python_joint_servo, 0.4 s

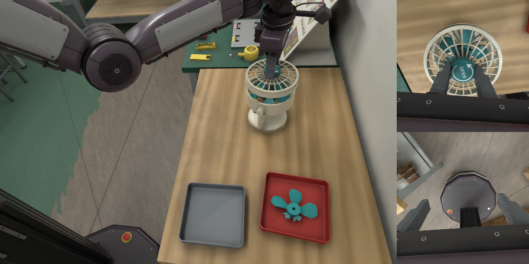R joints 1 -1 -39 94 1 -95 38, 375 21 935, 0 0 -100, 0 -100 0, 110. L joints 15 31 67 61 -25 -96 149, 295 720 998, 0 -1 -100, 26 -97 1, 37. Torso joints 931. Base. Camera 518 230 1436, -46 41 -79, 78 61 -14
right.servo_j([0.021, -0.016, -0.680, 1.635, 0.013, -1.660, 0.667])
right.gripper.move(0.110)
left.servo_j([0.269, 0.541, 1.168, 1.070, -0.432, -1.678, 2.604])
left.gripper.move(0.037)
torso.move(0.931)
base.move(0.000, 0.000, 0.000)

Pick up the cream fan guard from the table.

right.servo_j([0.022, -0.016, -0.682, 1.634, 0.014, -1.660, 0.668])
left.servo_j([0.262, 0.541, 1.154, 1.054, -0.404, -1.654, 2.631])
left.gripper.move(0.028)
